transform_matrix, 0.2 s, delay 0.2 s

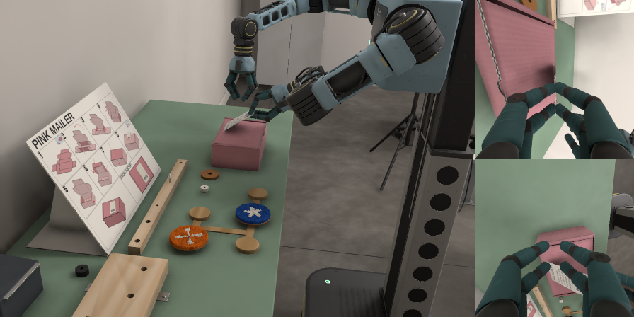R 501 -208 915, 0 10 -99, -98 19 2, 14, tips 19 -15 131, 19 15 131, -19 16 131, -19 -15 131. L 445 -102 900, 84 -1 -54, 54 -5 84, 0, tips 19 6 129, 19 -5 130, -19 -4 130, -19 7 130. Base. Camera 319 1332 1432, 11 -89 -44, -99 -13 3
right matrix: -0.194 -0.981 0.001 0.501 -0.976 0.193 0.105 -0.208 -0.103 0.020 -0.995 0.915; gripper: 0.014; thumb: 0.019 -0.015 0.131; index: 0.019 0.015 0.131; middle: -0.019 0.016 0.131; ring: -0.019 -0.015 0.131
left matrix: 0.034 0.538 0.842 0.445 0.999 -0.054 -0.006 -0.102 0.042 0.841 -0.539 0.900; gripper: 0.000; thumb: 0.019 0.006 0.129; index: 0.019 -0.005 0.130; middle: -0.019 -0.004 0.130; ring: -0.019 0.007 0.130
base: 0.000 0.000 0.000

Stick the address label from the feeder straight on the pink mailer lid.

right matrix: -0.033 -0.989 -0.146 0.517 -0.999 0.031 0.017 -0.143 -0.012 0.146 -0.989 0.901; gripper: 0.015; thumb: 0.019 -0.016 0.131
left matrix: 0.041 0.663 0.747 0.436 0.998 -0.056 -0.005 -0.101 0.038 0.746 -0.665 0.864; thumb: 0.018 -0.008 0.122; index: 0.018 0.018 0.115; middle: -0.020 0.021 0.113; ring: -0.020 -0.016 0.116
